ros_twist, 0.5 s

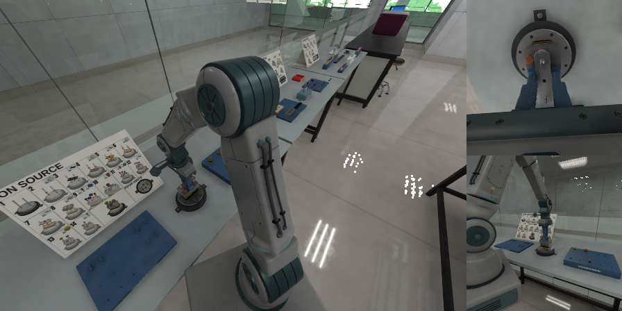R 457 145 130, 2 -2 -100, 87 50 1, 20. Base. Camera -1 120 698, 65 -26 -71, -37 -93 0

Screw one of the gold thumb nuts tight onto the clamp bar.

twist: {linear: {x: 0.000, y: 0.000, z: 0.001}, angular: {x: 0.00, y: 0.00, z: 0.00}}
gripper: {position: 0.035}
cmd_vel: {linear: {x: 0.000, y: 0.000}, angular: {z: 0.000}}
